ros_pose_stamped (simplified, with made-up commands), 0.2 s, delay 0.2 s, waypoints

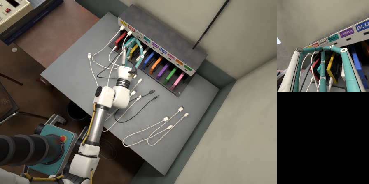R 644 -344 149, 99 10 8, 12 -53 -84, 4, tips 0 -9 199, 6 3 198, -9 5 200. Base. Camera 180 -464 841, 32 3 -95, 33 -94 8
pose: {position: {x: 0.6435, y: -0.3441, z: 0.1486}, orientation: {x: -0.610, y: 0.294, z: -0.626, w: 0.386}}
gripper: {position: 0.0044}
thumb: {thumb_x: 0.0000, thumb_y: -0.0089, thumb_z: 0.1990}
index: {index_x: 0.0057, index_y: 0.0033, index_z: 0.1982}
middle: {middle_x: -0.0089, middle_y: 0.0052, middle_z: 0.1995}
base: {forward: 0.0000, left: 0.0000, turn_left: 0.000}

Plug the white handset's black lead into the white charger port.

pose: {position: {x: 0.6447, y: -0.3483, z: 0.1460}, orientation: {x: -0.600, y: 0.300, z: -0.627, w: 0.397}}
gripper: {position: 0.0000}
thumb: {thumb_x: -0.0010, thumb_y: -0.0030, thumb_z: 0.1970}
index: {index_x: 0.0027, index_y: 0.0020, index_z: 0.1975}
middle: {middle_x: -0.0022, middle_y: -0.0009, middle_z: 0.1960}
base: {forward: 0.0001, left: -0.0006, turn_left: 0.000}
